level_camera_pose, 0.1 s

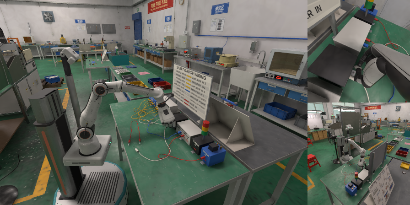R 140 701 1065, 16 92 36, 37 29 -89, 0, tips 23 52 154, 26 79 157, 9 64 88, -14 61 79, -31 60 72. Base. Camera 1554, 0 42 91, 100 0 0
R535675516516592536537529411000t500500500i500500500m500500500r500500500l500500500 B500500500

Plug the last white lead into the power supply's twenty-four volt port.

R536675517516592536537529412000t503514493i503485491m500500501l501500500
